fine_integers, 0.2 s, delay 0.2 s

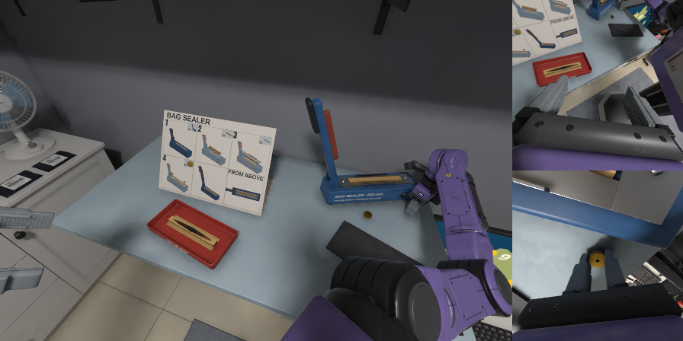R 68 -781 861, 0 -1 -100, -26 -97 1, 25. L 449 47 1167, -22 -75 -62, -97 26 3, 94. Base. Camera 110 -60 1451, 54 -53 -65, -71 -71 0
6752,-78120,86111,31038,-4106,13,2536,44881,4694,116718,14301,-18315,6582,9400,0,0,0

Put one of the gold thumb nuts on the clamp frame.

7164,-78551,89754,30759,-5897,-3,1626,44889,4697,116715,14297,-18315,6585,9400,1,-5,0
